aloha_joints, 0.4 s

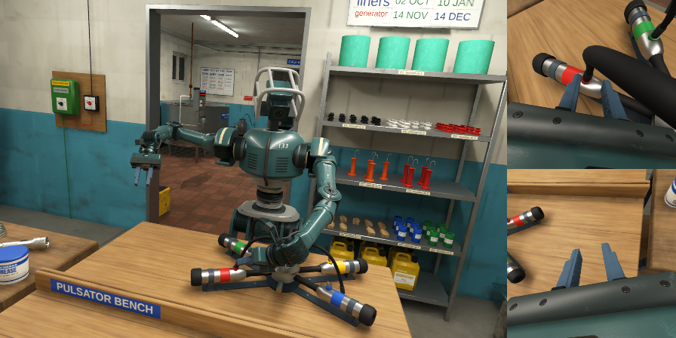R joints 72 110 -69 122 -77 46 -8, 404 -427 261, 67 23 -71, 33 -94 0, 32. L joints 72 10 -79 29 -49 90 -129, 551 33 98, -37 -75 -55, -71 61 -35, 32. Torso joints 474. Base. Camera 1449 230 633, -95 -21 -24, -23 97 8
[1.261, 0.175, -1.387, 0.500, -0.853, 1.573, -2.247, 0.29, 1.253, 1.917, -1.196, 2.134, -1.346, 0.797, -0.139, 0.29, 0.474, 0.000, 0.000, 0.000]

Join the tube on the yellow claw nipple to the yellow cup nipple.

[1.395, 0.184, -1.380, 0.350, -0.853, 1.717, -2.142, 0.29, 1.252, 1.917, -1.196, 2.135, -1.347, 0.797, -0.138, 0.29, 0.474, 0.000, 0.000, 0.000]
